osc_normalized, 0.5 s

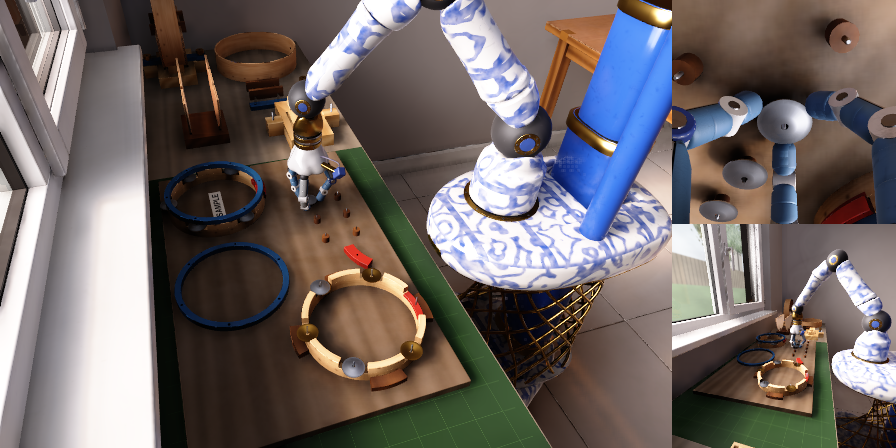R 448 -173 38, 0 0 -100, 100 3 0, 35, tips 0 -25 147, 22 13 146, -23 13 146. Base. Camera 667 697 758, -23 -71 -67, -95 30 1

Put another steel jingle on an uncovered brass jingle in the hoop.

[-0.003, 0.004, 0.090, 0.000, 0.000, 0.000, 0.75, 0.000, 0.023, -0.010, -0.023, -0.017, -0.011, 0.024, -0.017, -0.011, 0.000, 0.000, 0.000]
